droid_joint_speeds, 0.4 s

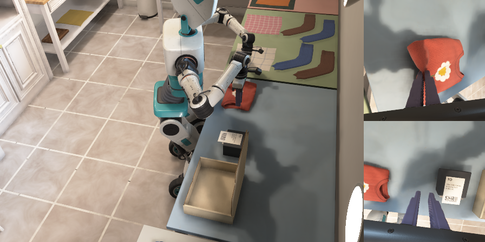R joints 129 81 -104 131 -69 104 72, 300 -329 217, 0 0 -100, -34 -94 0, 20. L joints 74 40 -86 109 -82 66 -135, 379 32 55, -16 -48 -86, -27 -82 51, 5. Torso joints 311. Base. Camera 64 -1725 1452, -3 72 -69, 100 -2 -7

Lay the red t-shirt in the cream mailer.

[0.00, 0.00, 0.00, 0.00, 0.00, 0.00, 0.00, 0.84, -0.10, 0.11, 0.02, -0.08, 0.08, -0.03, -0.24, 0.95, 0.000, 0.000, 0.000, 0.000]
